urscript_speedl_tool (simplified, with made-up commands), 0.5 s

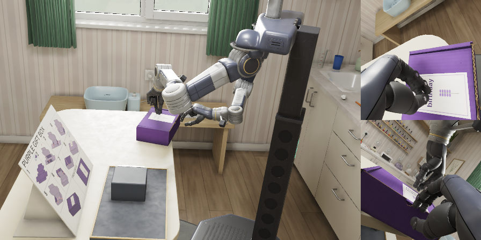R 82 832 1751, -70 70 15, -69 -71 15, 14, tips 15 32 124, 24 61 125, 7 62 125, -10 40 66, -22 39 59. L -42 804 1783, 5 99 -16, 32 -17 -93, 0, tips 14 -40 124, 24 -49 125, 6 -49 124, -10 -42 60, -22 -40 55. Base. Camera 1747, 3 43 90, 100 -7 0

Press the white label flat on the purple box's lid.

right: speedl(in_tool([0.002, -0.031, 0.070, -0.49, -0.02, 0.04]), a=5)
right: rq_move(218)
right: set_thumb([0.000, 0.000, 0.000])
right: set_index([0.000, 0.000, 0.000])
right: set_middle([0.000, 0.000, 0.000])
right: set_ring([0.000, 0.000, 0.000])
right: set_little([0.000, 0.000, 0.000])
left: speedl(in_tool([-0.001, -0.005, 0.035, 0.00, 0.00, 0.00]), a=5)
left: rq_move(255)
left: set_thumb([0.000, 0.000, 0.000])
left: set_index([0.000, 0.000, 0.000])
left: set_middle([0.000, 0.000, 0.000])
left: set_ring([0.000, 0.000, 0.000])
left: set_little([0.000, 0.000, 0.000])
set_base([0.000, 0.000, 0.000])
